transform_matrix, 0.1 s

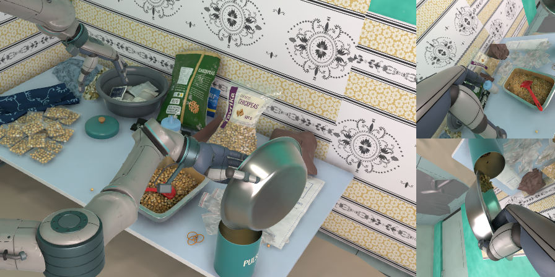R 728 -198 345, 69 -72 10, 53 41 -74, 0, tips 14 41 121, 17 53 120, 4 52 123, -13 52 119, -28 63 107. L 542 252 343, 0 0 -100, -100 -9 0, 93, tips 15 10 122, 21 -103 119, 4 -105 123, -13 -106 119, -28 -102 98. Camera 224 -919 1095, 38 70 -60, 91 -41 9
right matrix: -0.492 0.530 0.690 0.728 -0.566 0.407 -0.717 -0.198 -0.661 -0.744 0.100 0.345; gripper: 0.000; thumb: 0.014 0.041 0.121; index: 0.017 0.053 0.120; middle: 0.004 0.052 0.123; ring: -0.013 0.052 0.119; little: -0.028 0.063 0.107
left matrix: 0.095 -0.996 0.000 0.542 -0.996 -0.095 0.000 0.252 0.000 0.000 -1.000 0.343; gripper: 0.093; thumb: 0.015 0.010 0.122; index: 0.021 -0.103 0.119; middle: 0.004 -0.105 0.123; ring: -0.013 -0.106 0.119; little: -0.028 -0.102 0.098

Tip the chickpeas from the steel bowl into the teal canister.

right matrix: -0.490 0.533 0.690 0.728 -0.565 0.408 -0.717 -0.198 -0.664 -0.741 0.102 0.346; thumb: 0.016 0.078 0.097; index: 0.020 0.037 0.113; middle: 0.006 0.032 0.110; ring: -0.013 0.048 0.117
left matrix: 0.094 -0.996 0.000 0.542 -0.996 -0.094 0.000 0.253 0.000 0.000 -1.000 0.343
